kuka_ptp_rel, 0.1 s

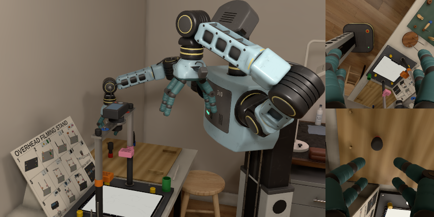R joints 91 89 -108 82 -87 74 15, 385 -576 156, -1 1 -100, -92 38 1, 42, tips 19 -29 131, 19 29 131, -19 29 131, -19 -29 131. L joints 153 61 -108 116 -45 110 59, 312 234 513, 0 0 -100, 100 0 0, 112, tips 19 66 131, 19 -66 131, -19 -66 131, -19 66 131. Torso joints 744. Base. Camera 683 1182 820, -29 -91 -29, -96 29 4

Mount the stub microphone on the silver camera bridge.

R: PTP_REL {A1 -1.25, A2 -0.78, A3 -0.49, A4 -1.21, A5 0.84, A6 -1.61, A7 -0.65}
R: GRIP(42.3)
